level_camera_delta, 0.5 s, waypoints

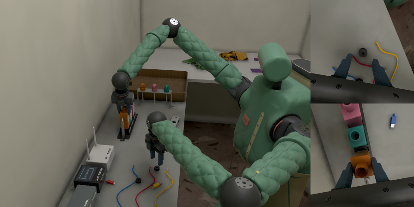R -161 814 1328, 2 98 21, 99 0 -14, 41. L 10 886 1027, 0 100 0, 61 0 -80, 47. Camera 948, 0 50 87, 100 0 0

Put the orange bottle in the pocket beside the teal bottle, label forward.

R500532500500500500495 L500500500
